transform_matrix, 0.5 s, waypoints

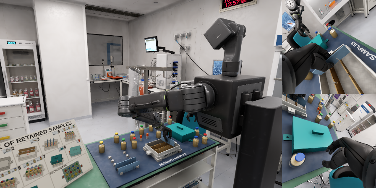R 495 -333 1013, 0 1 -100, 71 70 1, 29, tips 13 18 104, 20 60 106, 5 60 105, -8 34 56, -18 33 50. L 413 5 972, -8 -6 -100, 1 100 -6, 0, tips 13 -32 104, 20 -45 105, 5 -45 105, -8 -35 51, -18 -34 46. Base. Camera -328 695 1515, 82 -53 -22, -54 -84 1
right matrix: -0.705 0.709 0.003 0.495 0.709 0.705 0.005 -0.333 0.002 0.006 -1.000 1.013; gripper: 0.029; thumb: 0.013 0.018 0.104; index: 0.020 0.060 0.106; middle: 0.005 0.060 0.105; ring: -0.008 0.034 0.056; little: -0.018 0.033 0.050
left matrix: -0.997 0.012 -0.080 0.413 0.017 0.998 -0.059 0.005 0.079 -0.060 -0.995 0.972; gripper: 0.000; thumb: 0.013 -0.032 0.104; index: 0.020 -0.045 0.105; middle: 0.005 -0.045 0.105; ring: -0.008 -0.035 0.051; little: -0.018 -0.034 0.046
base: 0.000 0.000 0.000

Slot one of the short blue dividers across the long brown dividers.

right matrix: -0.705 0.709 0.003 0.495 0.709 0.705 0.005 -0.333 0.001 0.005 -1.000 1.013; gripper: 0.030; thumb: 0.013 0.018 0.105; ring: -0.009 0.034 0.056
left matrix: -1.000 0.016 0.006 0.412 0.016 0.998 -0.058 0.005 -0.007 -0.058 -0.998 0.963; thumb: 0.013 -0.036 0.103; index: 0.019 -0.042 0.104; middle: 0.005 -0.044 0.104; ring: -0.008 -0.034 0.052
